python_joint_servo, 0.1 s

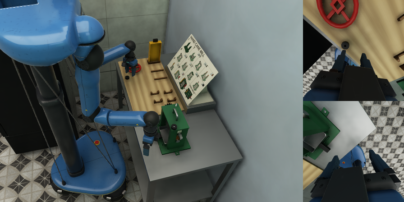R joints 40 -12 123 0 -111 0, 290 -390 143, 0 0 -100, -64 -77 0, 94. L joints 5 -3 105 1 -102 25, 415 245 93, 0 -1 -100, 51 -86 1, 48. Torso joints 746. Base. Camera -37 -1017 1253, 31 61 -73, 92 -39 6
right.servo_j([0.694, -0.205, 2.141, 0.000, -1.935, 0.004])
right.gripper.move(0.094)
left.servo_j([0.095, -0.054, 1.836, 0.010, -1.783, 0.441])
left.gripper.move(0.048)
torso.move(0.746)
base.move(0.000, 0.000, 0.000)

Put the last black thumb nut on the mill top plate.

left.servo_j([0.152, -0.077, 1.829, 0.001, -1.747, 0.626])
